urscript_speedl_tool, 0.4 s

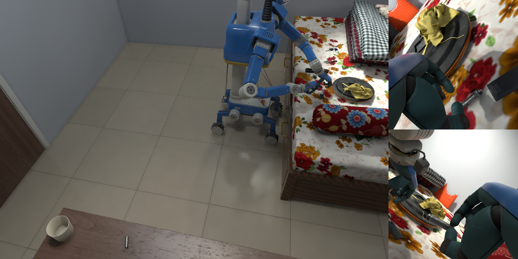R 775 1299 1530, 60 79 15, 77 -62 18, 0, tips 17 35 106, 19 56 107, 6 45 63. L 911 1402 1689, 0 100 1, -99 0 17, 10, tips 18 -29 106, 18 -65 107, 6 -43 74. Base. Camera 1429, -5 73 68, 100 6 0

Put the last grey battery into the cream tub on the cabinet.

speedl(in_tool([0.000, 0.000, 0.000, 0.00, 0.00, 0.00]), a=5) # right
rq_move(255) # right
set_thumb([0.000, 0.000, 0.000]) # right
set_index([-0.001, 0.000, 0.004]) # right
set_middle([0.000, 0.000, 0.000]) # right
speedl(in_tool([0.000, 0.000, 0.058, 0.00, 0.00, -0.01]), a=5) # left
rq_move(229) # left
set_thumb([0.000, 0.000, 0.000]) # left
set_index([0.000, 0.000, 0.000]) # left
set_middle([0.000, 0.000, 0.000]) # left
set_base([0.000, 0.000, 0.000])
